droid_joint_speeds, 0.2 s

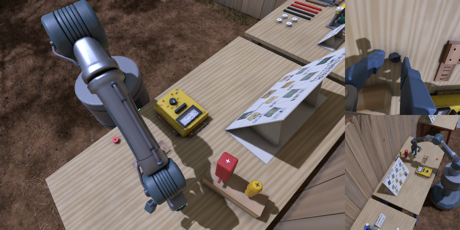R joints 7 46 81 0 60 -87, 645 -75 41, -11 2 -99, -98 18 11, 43. Torso joints 100. Base. Camera 791 -85 697, -49 25 -84, 62 78 -13

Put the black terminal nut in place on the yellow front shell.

[-0.01, 0.05, -0.02, 0.00, -0.03, 0.00, 0.52, 0.000, 0.000, 0.000, 0.00]
